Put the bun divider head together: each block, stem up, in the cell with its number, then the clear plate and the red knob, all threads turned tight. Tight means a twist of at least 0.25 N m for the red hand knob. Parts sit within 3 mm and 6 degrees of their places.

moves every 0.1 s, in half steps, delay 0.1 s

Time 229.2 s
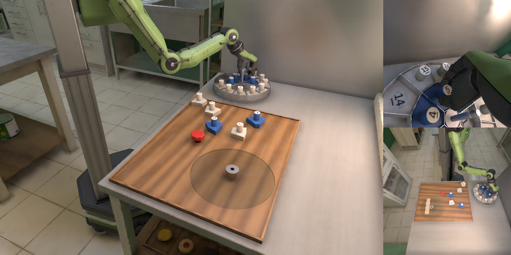C534 R567628550501600501597499523018t515530624i524562625m507562626r490542556e479597512

Rt500508498i499496499m500496498
Rt500501500i500501500m500500501
Rt500499500i500502500m500502500
Rt500498500i500503500m500503500
Rt500497500i500503500m500504500
Rt500497500i500503500m500503500
Rt500498500i500504500m500503500r500499502
Rr500499505
Rr500498506
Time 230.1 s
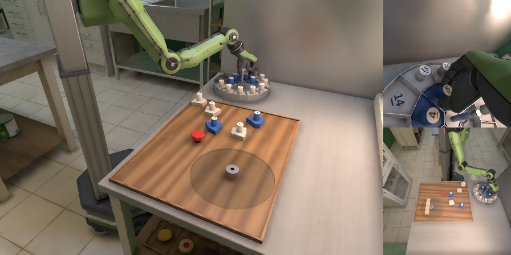C534 R567628550501600501597499522026t515526624i524567625m507567626r490541557e479597512

Rt500499500r500499506
R500484500r500500505
R500456500499500498500
R498428497
R496410491497502499500
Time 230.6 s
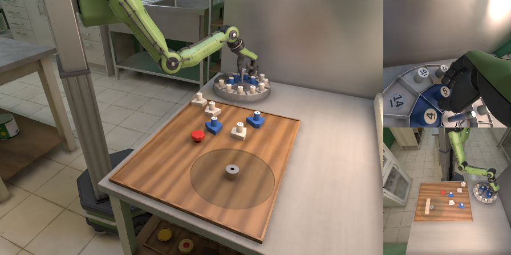C534 R567622550502600501597498523028t515526624i524568625m507568626r490540565e480596513

R489418469500510500500
R476444437502522499500
R465478413502530499500
R458498403500532500500
R455510405498534501500
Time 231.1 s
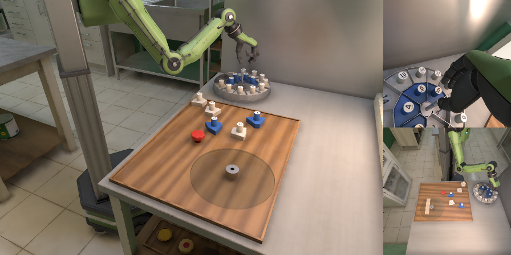C534 R561607536503600500600496505028t515526624i524568625m507568626r490541566e479597500

R453516406498534501500
R452522409498534501500
R452528409497532502500
R456528419496530501500
R461524430497526499500
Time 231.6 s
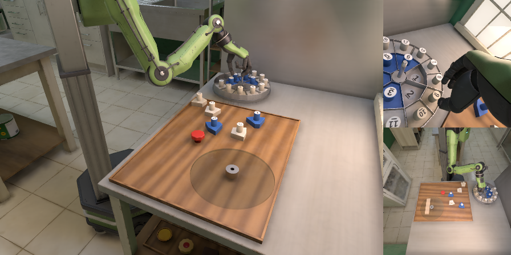C534 R549613511503600498597497475028t515526624i524568625m507568626r490541566e468598477

R474516453498520501500
R489506479
hold
R500500500
hold
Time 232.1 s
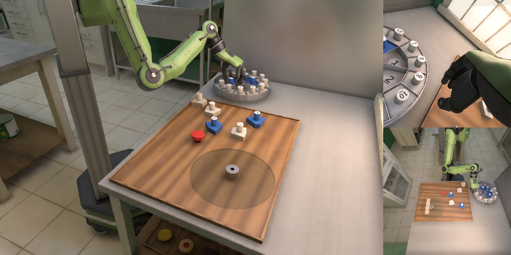C534 R544616503502600496593497464028t515526624i524568625m507568626r490541566e466596471

B500500496
B500500484
B500500467
R499500498500500500500 B500500451
R498500497 B500500440
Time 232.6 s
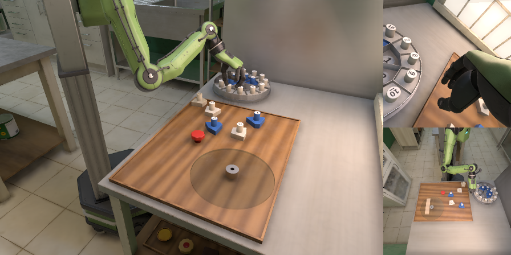C534 R542616494502600496591497458028t515526624i524568625m507568626r490541566e460596466

B500500433
B500500432
B500500435
B500500443
B500500455
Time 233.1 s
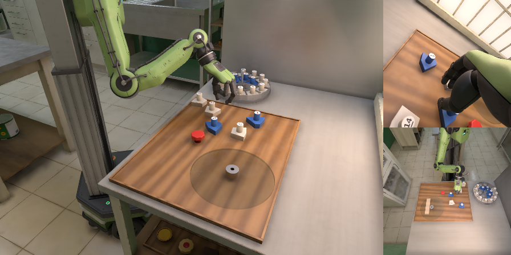C534 R527616462501600496578497437028t515526624i524568625m507568626r490541566e441596454

B500500472
B500500488
R502500503
hold
hold
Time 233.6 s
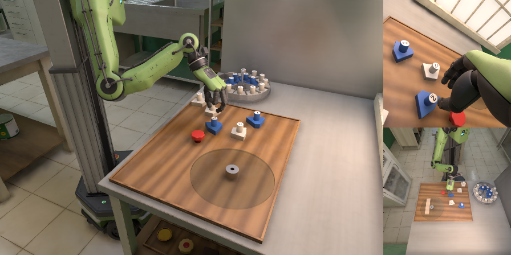C534 R522616453501600496573497432028t515526624i524568625m507568626r490541566e437597452

hold
R500522500503500501500t500497501i500503500m500503500
R501544502
R498552501504498499500
R500546500504498499500t500499500
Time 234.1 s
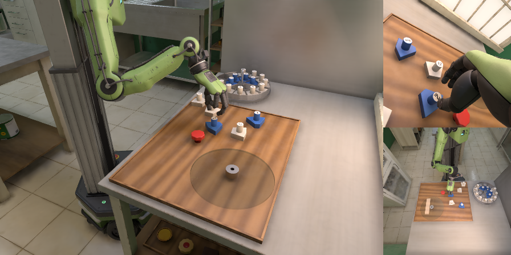C534 R522622453500600498574498432033t515523625i524571625m507571626r490541566e435598453

R500538500
R500528500503500501500
R498516501
hold
R500500500
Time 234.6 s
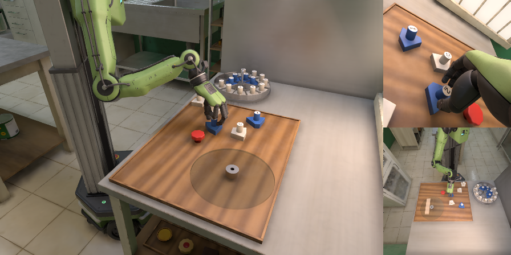C534 R522629453500600500574500433034t515522625i524571625m507571626r490541566e432599454

hold
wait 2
Rt500507500i500491500m500494500
Ri500490500
Rt500506500i500494500m500494500
Rt500506500i499496500m500494500
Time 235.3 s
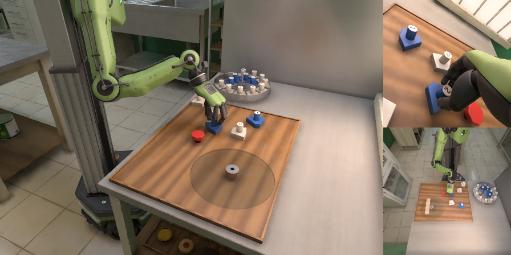C534 R522629453500600500574500433022t515528625i524563626m507566626r490541566e433599454

Rt501506498i499497499m500497498
Rt501511496i499494498m499496497r500500498
R500486500t502515495i499492497m499494497r500500497
R501462502497500499500r500500497
R502436503494500499500t501514496m500494498r500500497
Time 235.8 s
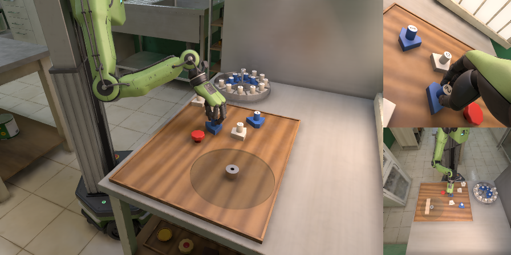C534 R522627453500600500574500433016t515531624i524562625m506562624r490541563e434598454

R506416506493498500500t501515495i498491497m500493497r500500497
R518412510493496500500
R540422514496492501500r500501497
R553436518498488501500
R551450519499488503500
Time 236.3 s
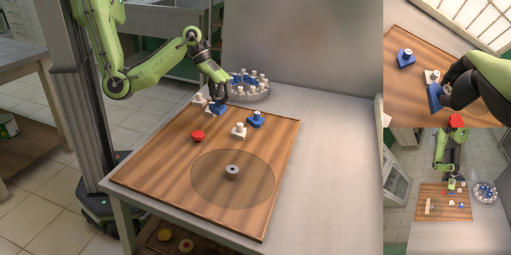C534 R528607455501600495577496436016t515532624i524562625m506562624r490541559e448596456

R536466515499490503500m500494498r500501498
R516484506
hold
hold
hold
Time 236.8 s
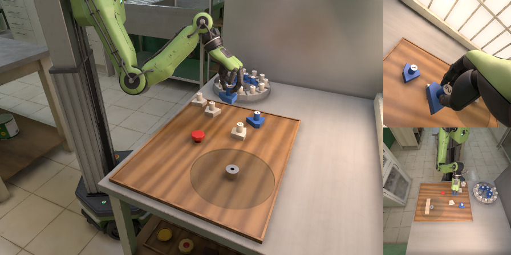C534 R534601458499600495580497441016t515532624i524562625m506562625r490542556e455594459

B500500503
B500500514
B500500529
R502500503 B500500545
R502500503500500500500 B500500557
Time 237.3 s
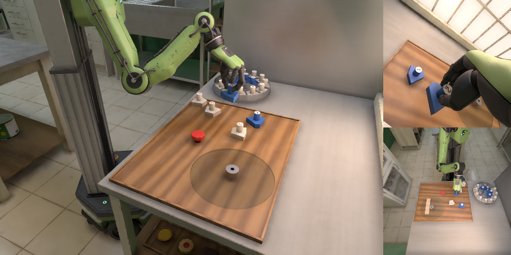C534 R538601465500600495584497445016t515532624i524562625m506562625r490542556e460594463

B500500566
R501498502 B500500571
B500500574
B500500571
R498500501 B500500566
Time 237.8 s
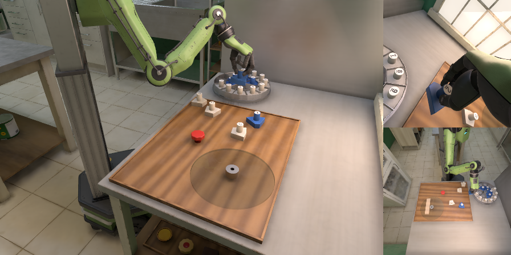C534 R552601502501600495595497468016t515532624i524562625m506562625r490542556e477594481

B500500557
B500500546
B500500532
R499500498 B500500517
hold
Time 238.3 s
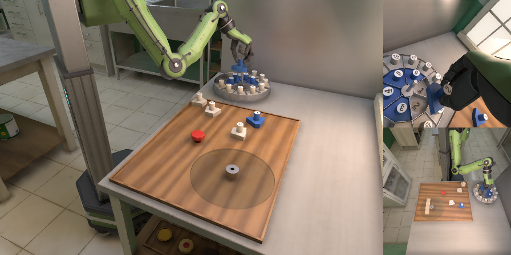C534 R555601529502600495599497485016t515532624i524562625m506562625r490542556e485594492

hold
hold
hold
R500504500
R498522501502498499500
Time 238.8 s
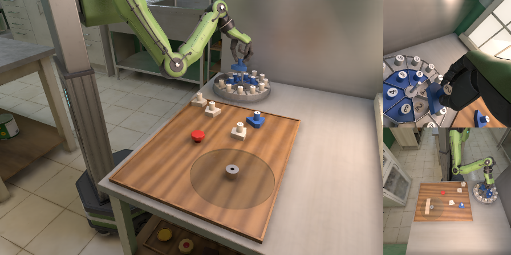C534 R555601529502600495599497485016t515532624i524562625m506562625r490542556e484594492

R497546499503498498500
R497564499505496497500
R497568499507496496500
R497558499
R500544500504498499500t500514496i499490497r500501499
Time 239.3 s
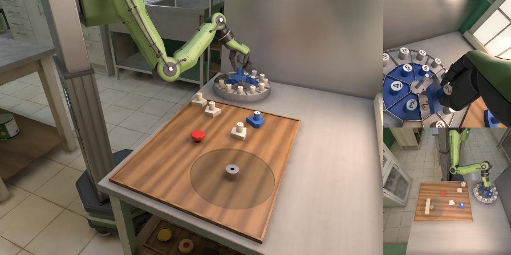C534 R554615529504600499599495488016t515532624i524562625m506562625r490542556e475598488

R501524502
hold
hold
hold
Rt503515495i498492497
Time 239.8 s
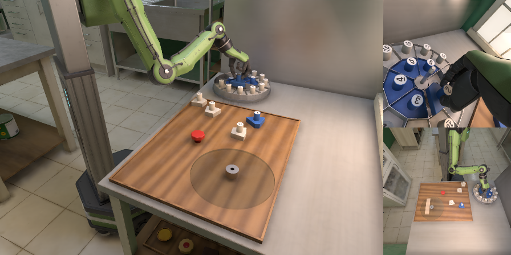C534 R555620529505600500599495488015t513531624i524560625m506562625r490543556e474599487

hold
hold
hold
R502498499503506501500
R502498499507512503500
